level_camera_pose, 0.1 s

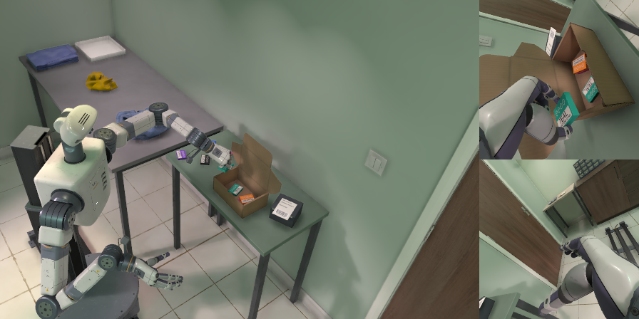R -131 1281 902, 83 28 47, 49 2 -87, 96, tips 15 -12 123, 21 106 124, 4 106 125, -13 107 122, -28 104 102. L 47 1303 1507, 34 82 46, -81 0 59, 28, tips 15 -17 124, 15 -75 125, 6 -45 66, -10 -41 58, -22 -41 53. Base. Camera 2242, 6 64 77, 100 -9 0
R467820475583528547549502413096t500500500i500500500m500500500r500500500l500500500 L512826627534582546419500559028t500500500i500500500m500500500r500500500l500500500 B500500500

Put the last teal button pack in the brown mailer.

R467820475583528548549502413096 L522827621531582548416500554013t500495499i501507499
